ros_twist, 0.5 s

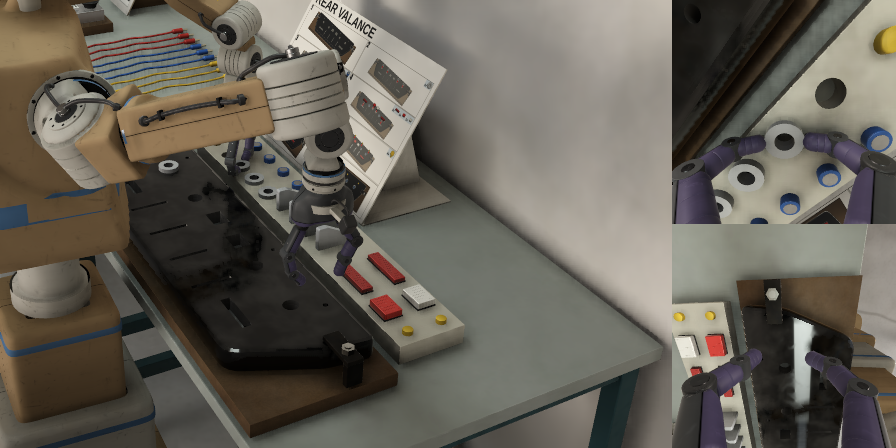R 338 -303 157, 0 0 -100, -100 1 0, 45, tips 0 -32 146, 0 30 146. L 446 284 9, 0 0 -100, 66 75 0, 34, tips 0 26 129, 0 -25 129. Base. Camera -232 -1454 1031, 39 76 -52, 90 -44 4

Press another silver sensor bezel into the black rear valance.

right_twist: {linear: {x: 0.000, y: 0.000, z: 0.000}, angular: {x: 0.00, y: 0.00, z: 0.00}}
right_gripper: {position: 0.046}
right_thumb: {thumb_x: 0.000, thumb_y: 0.000, thumb_z: 0.000}
right_index: {index_x: 0.000, index_y: 0.000, index_z: 0.000}
left_twist: {linear: {x: -0.001, y: 0.000, z: 0.020}, angular: {x: 0.00, y: 0.00, z: 0.00}}
left_gripper: {position: 0.019}
left_thumb: {thumb_x: 0.000, thumb_y: -0.003, thumb_z: 0.000}
left_index: {index_x: 0.000, index_y: 0.000, index_z: 0.000}
cmd_vel: {linear: {x: 0.000, y: 0.000}, angular: {z: 0.000}}
